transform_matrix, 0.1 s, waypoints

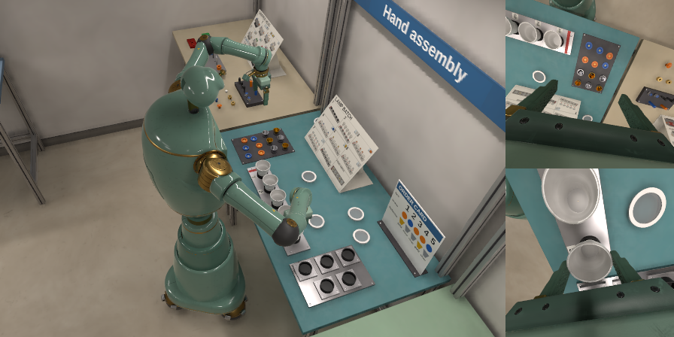R 359 -296 95, 0 0 -100, 100 0 0, 72. L 402 281 373, 1 0 -100, -6 100 0, 110. Base. Camera -169 -1174 1547, 24 64 -73, 94 -33 2
right matrix: 0.002 1.000 -0.005 0.359 1.000 -0.002 0.003 -0.296 0.003 -0.005 -1.000 0.095; gripper: 0.072
left matrix: -0.998 -0.056 0.011 0.402 -0.056 0.998 -0.001 0.281 -0.011 -0.002 -1.000 0.373; gripper: 0.110
base: 0.000 0.000 0.000

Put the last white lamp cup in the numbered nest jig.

right matrix: 0.001 1.000 -0.002 0.359 1.000 -0.001 0.004 -0.296 0.004 -0.002 -1.000 0.085; gripper: 0.067
left matrix: -0.999 -0.052 0.006 0.402 -0.052 0.999 0.001 0.281 -0.006 0.001 -1.000 0.372
base: 0.000 0.000 0.001
